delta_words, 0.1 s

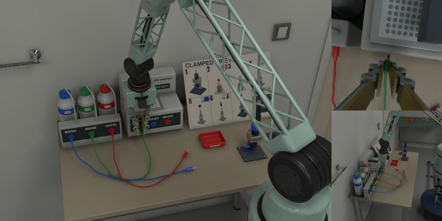R -106 1152 1396, -2 100 9, 97 0 24, 13. Camera 1230, 0 60 80, 100 0 0

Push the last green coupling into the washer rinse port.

R left 2 away 9 tipaway 0 close 13
